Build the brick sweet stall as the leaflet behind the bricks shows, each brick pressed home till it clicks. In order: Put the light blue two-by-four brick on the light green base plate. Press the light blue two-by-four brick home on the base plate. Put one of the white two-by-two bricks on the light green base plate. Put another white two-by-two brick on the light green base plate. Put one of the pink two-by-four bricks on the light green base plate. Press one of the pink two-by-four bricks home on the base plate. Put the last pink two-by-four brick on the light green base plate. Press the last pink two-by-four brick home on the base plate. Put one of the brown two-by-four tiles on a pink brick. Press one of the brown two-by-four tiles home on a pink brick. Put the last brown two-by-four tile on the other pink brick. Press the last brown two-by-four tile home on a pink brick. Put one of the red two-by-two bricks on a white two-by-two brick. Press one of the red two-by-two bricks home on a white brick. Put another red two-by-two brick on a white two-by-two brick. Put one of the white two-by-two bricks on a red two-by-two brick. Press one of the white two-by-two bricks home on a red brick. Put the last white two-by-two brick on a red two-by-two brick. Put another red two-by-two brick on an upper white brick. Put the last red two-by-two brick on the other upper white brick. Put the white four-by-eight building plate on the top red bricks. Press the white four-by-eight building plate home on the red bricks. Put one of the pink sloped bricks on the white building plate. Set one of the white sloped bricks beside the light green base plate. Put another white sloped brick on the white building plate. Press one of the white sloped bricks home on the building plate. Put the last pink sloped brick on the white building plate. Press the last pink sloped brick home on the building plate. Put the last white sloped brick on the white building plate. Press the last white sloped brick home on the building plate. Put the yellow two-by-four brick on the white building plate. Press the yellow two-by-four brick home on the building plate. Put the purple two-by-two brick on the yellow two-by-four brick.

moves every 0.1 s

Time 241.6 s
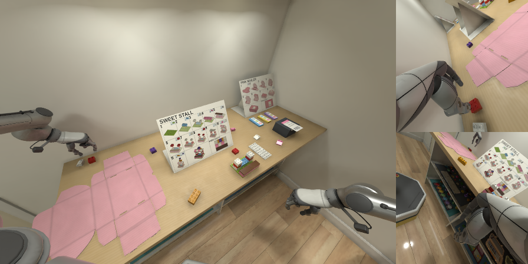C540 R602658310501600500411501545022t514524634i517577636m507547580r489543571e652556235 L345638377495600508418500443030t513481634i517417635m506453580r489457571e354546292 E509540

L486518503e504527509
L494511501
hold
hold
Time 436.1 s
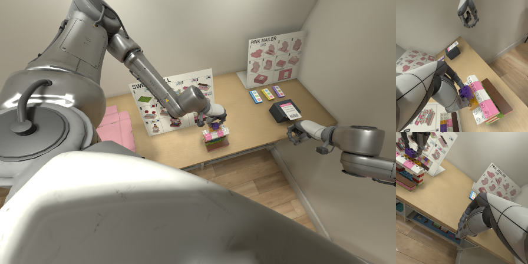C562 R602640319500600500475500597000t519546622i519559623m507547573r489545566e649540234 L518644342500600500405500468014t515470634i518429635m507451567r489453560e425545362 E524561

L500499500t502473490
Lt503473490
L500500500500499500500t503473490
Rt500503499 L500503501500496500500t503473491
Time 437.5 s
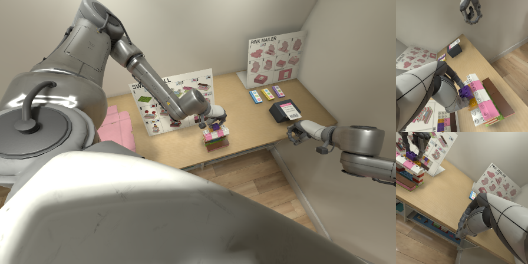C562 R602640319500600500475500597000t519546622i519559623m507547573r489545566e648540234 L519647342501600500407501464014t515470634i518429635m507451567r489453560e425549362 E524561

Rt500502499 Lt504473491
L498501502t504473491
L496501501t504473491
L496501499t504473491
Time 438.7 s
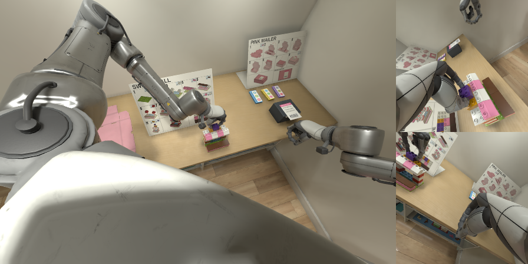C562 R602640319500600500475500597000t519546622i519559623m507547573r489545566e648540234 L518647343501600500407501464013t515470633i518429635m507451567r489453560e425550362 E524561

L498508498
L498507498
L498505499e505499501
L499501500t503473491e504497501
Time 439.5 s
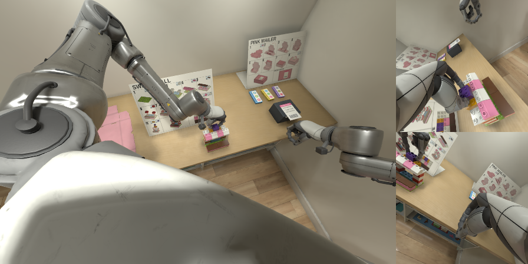C562 R602640319500600500475500597000t519546622i519559623m507547573r489545566e648540234 L518648342501600500407501464014t515470634i518429635m507451567r489453560e425550362 E524561

Lt503472490
L500500499500501500500t503472490
L500500497500503500500t503472490
L501500497500504500500t501484496i501515496
Lt500499500i500502500
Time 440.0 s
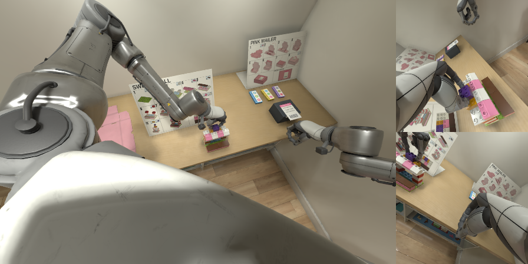C562 R602640319500600500475500597000t519546622i519559623m507547573r489545566e648540234 L519648342501600500405501467014t515470634i518428635m507451567r489453560e426550362 E524561

Lt500501500i500499500
hold
L499500499t500500499i501499500
Lt500501500
Lt500503500i501497500
hold
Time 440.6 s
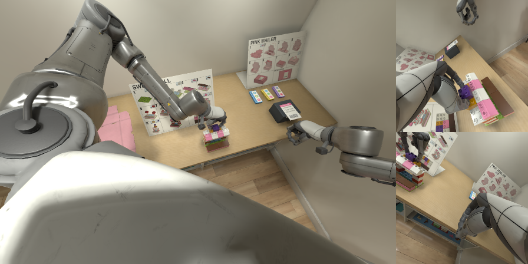C562 R602640319500600500475500597000t519546622i519559623m507547573r489545566e648540234 L519648342501600500405501467018t515473634i519426635m507451567r489453560e426550362 E524561

Rt500499501i500500501m500500501 L499495499i500498500m500500501
Rt497487506i498512506m499500502r500499502 L499486499t500502500i499499500m500501506r500502505
Rt495475509i498524507m499501504r500499504 L499475499t499504500i498496500m500502508r500503507
Rt494468507i497531507m499501504r500499505 L499465499t499507500i498492500m499502508r500503507
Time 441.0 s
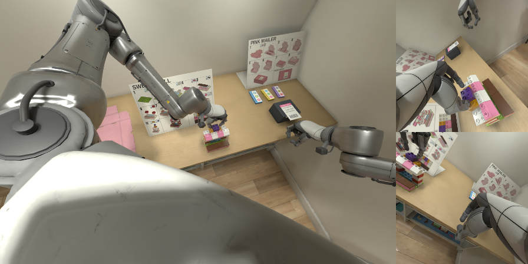C562 R602640319500600500475500597008t517535627i518570628m507547575r489544568e648540234 L519643341501600500405501467022t514476634i518423635m507453573r489455564e425546362 E524561

Rm500500502 L500460499t498510500i498489500m499500506r500501506e500461499
Rt498486500m500499503 L500460499t498511500i499488500m499500505e502460497
Rt499492499 L499464499t498511500i500488500r500500503
Rt499495500 L499471499t498511500i500489500m500500502
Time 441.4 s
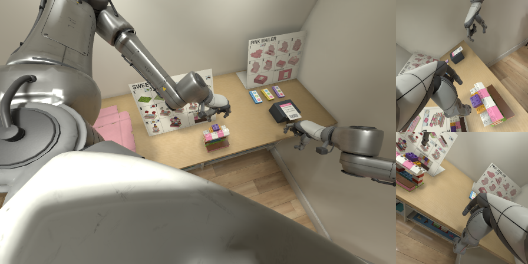C562 R602640319500600500475500597042t512511631i516592632m506547579r489543571e648540234 L519628341501600500405501467041t512488634i516409635m506453580r489456570e424531361 E524561

Rt500499500m500500501 L499481500t499509500i500492500
Rt500502500i500499500 L499491500
hold
hold
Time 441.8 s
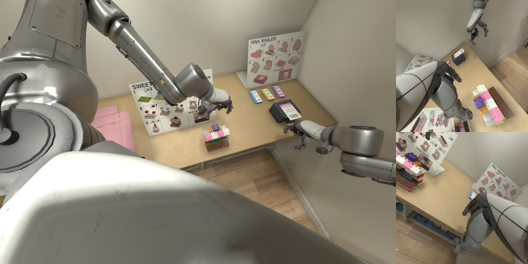C562 R602640319500600500475500597042t512511630i516591632m506547580r489543571e648540234 L519623342501600500405501467053t511497634i516401635m506453580r489457571e424526360 E524561

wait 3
R498499499 L498500499
hold
hold
R499499500
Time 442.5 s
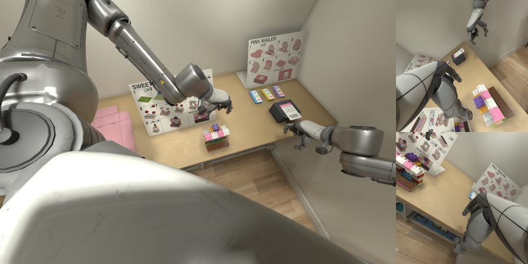C562 R602640319500600500475500597042t512511630i516591632m506547580r489543571e648540234 L519623342501600500405501468054t511497634i516401635m506453580r489457571e423526360 E524561

hold
hold
hold
hold
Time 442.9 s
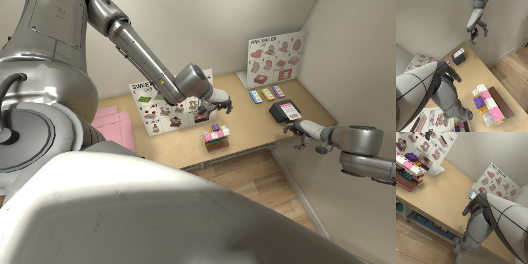C562 R602640319500600500475500597042t512511630i516591632m506547580r489543571e648540234 L519623342501600500405501467054t511497634i516401635m506453580r489457571e423526360 E524561

hold
hold
hold
hold
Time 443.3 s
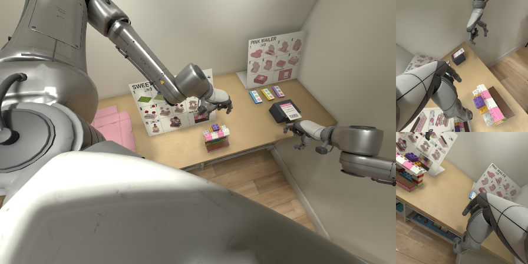C562 R602640319500600500475500597042t512511630i516591632m506547580r489543571e648540234 L519623342501600500405501467054t511497634i516401635m506453580r489457571e423526360 E524561

done
